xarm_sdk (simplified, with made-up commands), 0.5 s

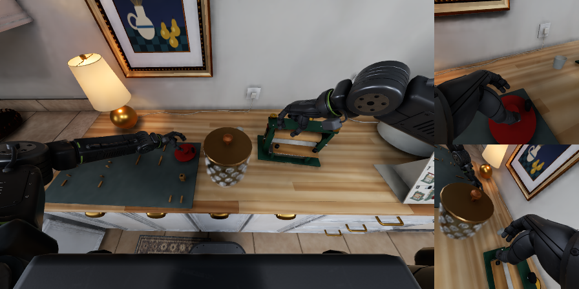R 432 -236 340, 1 1 -100, 82 58 1, 26, tips 13 20 104, 20 59 105, 5 59 106, -8 34 55, -18 33 50. L 578 156 90, 0 -57 -82, -100 1 -1, 52, tips 12 -7 105, 20 -72 106, 5 -71 106, -8 -34 55, -18 -33 50. Base. Head 0 52. Camera 129 -29 660, 61 2 -79, 0 -100 -2
right.set_servo_cartesian([432.4, -235.5, 339.8, 179.6, -0.1, 125.2])
right.set_gripper_position(279)
right.move_thumb(12.6, 19.7, 104.3)
right.move_index(19.8, 58.8, 105.2)
right.move_middle(4.8, 58.7, 105.5)
right.move_ring(-8.2, 34.0, 55.4)
right.move_little(-18.1, 33.0, 49.7)
left.set_servo_cartesian([578.0, 156.0, 89.9, -179.4, -35.0, -90.9])
left.set_gripper_position(546)
left.move_thumb(12.4, -7.0, 104.7)
left.move_index(20.3, -71.5, 105.5)
left.move_middle(5.5, -71.2, 105.6)
left.move_ring(-8.1, -33.8, 55.5)
left.move_little(-17.7, -32.5, 49.8)
base.move(0.0, 0.0, 0.0)
head.move(0.0, 52.0)

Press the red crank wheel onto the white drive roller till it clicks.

right.set_servo_cartesian([432.2, -235.5, 339.8, 179.6, -0.1, 125.2])
right.set_gripper_position(283)
right.move_thumb(12.4, 18.8, 104.2)
right.move_ring(-8.2, 34.1, 54.9)
right.move_little(-17.9, 33.1, 49.0)
left.set_servo_cartesian([576.9, 157.6, 55.7, -179.7, -34.4, -92.2])
left.set_gripper_position(547)
left.move_thumb(12.5, -6.8, 104.7)
left.move_index(20.3, -71.7, 105.5)
left.move_middle(5.4, -71.3, 105.7)
left.move_ring(-8.2, -33.9, 54.7)
left.move_little(-17.3, -32.6, 49.5)
